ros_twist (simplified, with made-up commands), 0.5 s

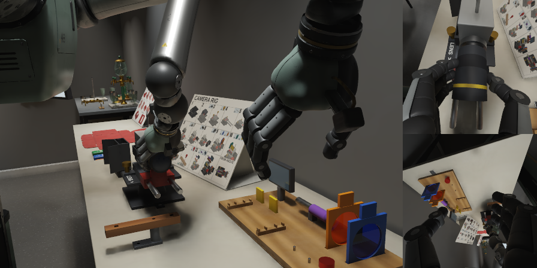R 455 -350 278, 0 47 -88, -100 0 0, 80, tips 0 -50 145, 23 47 147, 0 48 147, -23 47 147. L 301 200 137, -14 72 -68, 98 19 1, 50, tips 0 36 144, 23 -27 146, 0 -32 147, -23 -28 147. Base. Camera 262 -779 406, 16 96 -21, 98 -17 -5

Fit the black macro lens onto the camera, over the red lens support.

right_twist: {linear: {x: 0.000, y: 0.000, z: 0.000}, angular: {x: 0.00, y: 0.00, z: 0.00}}
right_gripper: {position: 0.080}
right_thumb: {thumb_x: 0.000, thumb_y: 0.000, thumb_z: 0.000}
right_index: {index_x: 0.000, index_y: 0.000, index_z: 0.000}
right_middle: {middle_x: 0.000, middle_y: 0.000, middle_z: 0.000}
right_ring: {ring_x: 0.000, ring_y: 0.000, ring_z: 0.000}
left_twist: {linear: {x: -0.001, y: 0.015, z: -0.001}, angular: {x: 0.00, y: 0.00, z: 0.00}}
left_gripper: {position: 0.035}
left_thumb: {thumb_x: 0.000, thumb_y: 0.000, thumb_z: 0.000}
left_index: {index_x: 0.000, index_y: 0.000, index_z: 0.000}
left_middle: {middle_x: 0.000, middle_y: 0.000, middle_z: 0.000}
left_ring: {ring_x: 0.000, ring_y: 0.000, ring_z: 0.000}
cmd_vel: {linear: {x: 0.000, y: 0.000}, angular: {z: 0.000}}
